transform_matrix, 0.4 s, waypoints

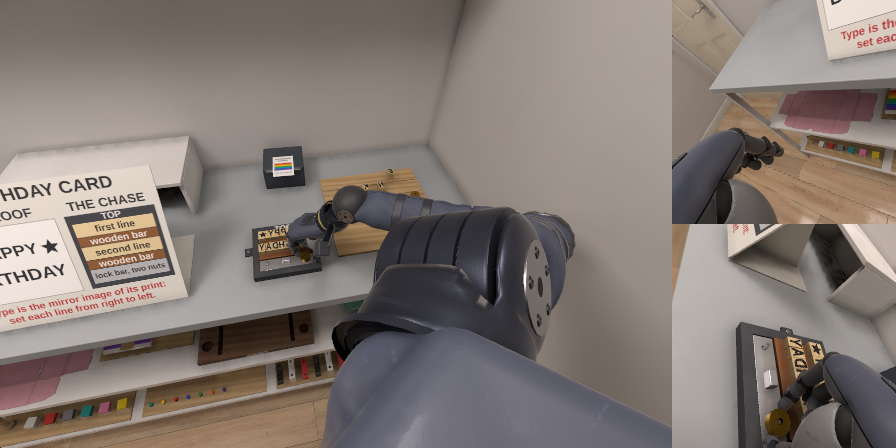R 376 -426 34, -1 0 -100, 99 15 -1, 15, tips 16 27 124, 15 69 126, 6 45 64, -10 43 57, -22 42 52. L 611 227 99, 0 0 -100, -100 0 0, 96, tips 15 12 123, 21 -106 124, 4 -106 125, -13 -107 122, -28 -104 102. Base. Head -60 48. Camera 89 -68 655, 33 -58 -75, -87 -50 0
right matrix: -0.147 0.989 -0.005 0.376 0.989 0.147 -0.001 -0.426 -0.001 -0.005 -1.000 0.034; gripper: 0.015; thumb: 0.016 0.027 0.124; index: 0.015 0.069 0.126; middle: 0.006 0.045 0.064; ring: -0.010 0.043 0.057; little: -0.022 0.042 0.052
left matrix: 0.001 -1.000 0.000 0.611 -1.000 -0.001 0.000 0.227 0.000 0.000 -1.000 0.099; gripper: 0.096; thumb: 0.015 0.012 0.123; index: 0.021 -0.106 0.124; middle: 0.004 -0.106 0.125; ring: -0.013 -0.107 0.122; little: -0.028 -0.104 0.102
base: 0.000 0.000 0.000
head: -1.053 0.842

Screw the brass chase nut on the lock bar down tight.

right matrix: -0.731 0.682 0.000 0.377 0.682 0.731 0.004 -0.426 0.003 0.003 -1.000 0.035; index: 0.015 0.068 0.126; ring: -0.010 0.043 0.058; little: -0.021 0.041 0.053
left matrix: 0.001 -1.000 0.000 0.611 -1.000 -0.001 0.000 0.228 0.000 0.000 -1.000 0.099
head: -1.051 0.842
